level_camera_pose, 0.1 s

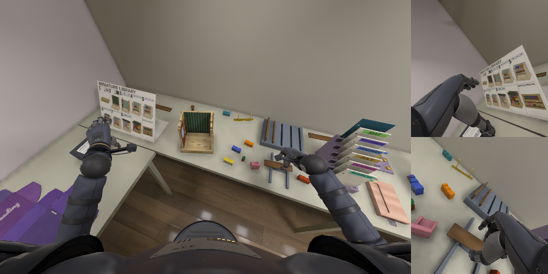R 379 618 323, 1 100 3, 24 -3 97, 34, tips 15 13 124, 15 80 126, 6 44 75, -10 40 66, -21 39 59. L -397 456 375, -27 77 58, 32 64 -69, 96, tips 15 12 123, 21 -106 124, 4 -106 125, -13 -107 122, -28 -104 102. Base. Head 0 52. Camera 671, 0 79 62, 100 0 0
R595655331501600503524497597034t500500500i500500500m500500500r500500500l500500500 L401614344473577558532564431096t500500500i500500500m500500500r500500500l500500500 B500500500 E500500

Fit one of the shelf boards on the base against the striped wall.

R595660331502600502525497597034r500500501l499500500
